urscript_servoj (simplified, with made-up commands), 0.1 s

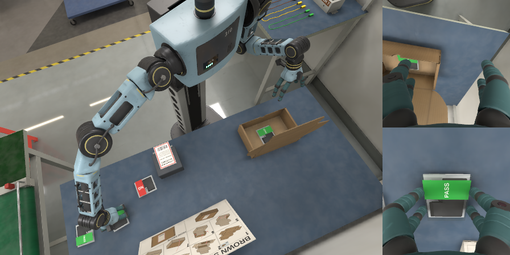R joints 29 85 -87 50 133 -46 -132, 218 -708 823, 0 0 -100, 20 98 0, 71, tips 19 -43 131, 19 45 131, -19 44 131, -19 -43 131. L joints -16 9 5 143 13 -111 -95, 341 254 967, 27 -3 -96, 18 98 1, 112, tips 19 66 132, 19 -66 131, -19 -66 131, -19 66 131. Torso joints 798. Base. Camera 482 -403 1811, -34 22 -92, 67 74 -7
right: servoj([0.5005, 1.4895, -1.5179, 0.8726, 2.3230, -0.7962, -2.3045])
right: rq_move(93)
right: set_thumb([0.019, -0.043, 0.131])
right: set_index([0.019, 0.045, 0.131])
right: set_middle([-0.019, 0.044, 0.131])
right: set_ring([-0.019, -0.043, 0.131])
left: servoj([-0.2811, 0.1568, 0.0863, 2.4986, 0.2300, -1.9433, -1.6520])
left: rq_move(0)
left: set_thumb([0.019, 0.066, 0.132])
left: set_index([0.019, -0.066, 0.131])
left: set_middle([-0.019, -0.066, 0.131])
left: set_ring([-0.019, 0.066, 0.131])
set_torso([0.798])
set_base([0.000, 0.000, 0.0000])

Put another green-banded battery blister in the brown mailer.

right: servoj([0.5214, 1.6902, -1.4773, 1.2382, 2.1327, -0.7446, -2.0545])
right: rq_move(127)
right: set_thumb([0.019, -0.034, 0.131])
right: set_index([0.019, 0.031, 0.131])
right: set_middle([-0.019, 0.030, 0.131])
right: set_ring([-0.019, -0.030, 0.131])
left: servoj([-0.2824, 0.1569, 0.0886, 2.4987, 0.2316, -1.9423, -1.6532])
